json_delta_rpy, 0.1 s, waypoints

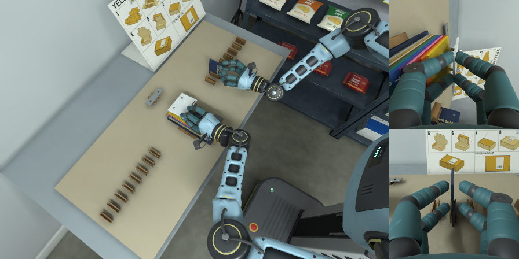R 619 -239 921, 100 -1 -9, -2 -100 -1, 12, tips 19 -14 131, 19 14 131, -19 14 131, -19 -14 131. L 625 11 937, 96 -12 -25, 25 -1 97, 0, tips 19 7 129, 19 -6 130, -19 -7 130, -19 6 130. Base. Camera 386 323 1674, 23 -34 -91, -84 -54 -1

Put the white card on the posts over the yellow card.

{"right": {"position": {"x": 0.0, "y": 0.1, "z": 0.0}, "grip": 0.10, "thumb": {"thumb_x": 0.0, "thumb_y": -0.1, "thumb_z": 0.0}, "middle": {"middle_x": 0.0, "middle_y": -0.5, "middle_z": -0.1}, "ring": {"ring_x": 0.0, "ring_y": -0.1, "ring_z": 0.0}}, "left": {"position": {"x": 0.8, "y": 0.7, "z": -1.0}, "rotation": {"roll": 0.0, "pitch": -0.2, "yaw": 0.0}, "thumb": {"thumb_x": 0.0, "thumb_y": -22.0, "thumb_z": -13.0}, "index": {"index_x": 0.0, "index_y": 34.5, "index_z": -27.2}, "middle": {"middle_x": 0.0, "middle_y": 35.8, "middle_z": -28.3}, "ring": {"ring_x": 0.0, "ring_y": -36.3, "ring_z": -28.9}}, "base": {"forward": 0.1, "left": -0.1, "turn_left": 0.0}}
